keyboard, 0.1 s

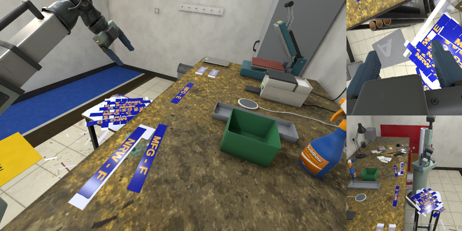R -186 199 690, 56 79 26, -39 53 -75, 76. Camera 1385, 6 58 81, 100 -10 0

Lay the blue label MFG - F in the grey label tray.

> d9 f7 s26 k3 q1 l2
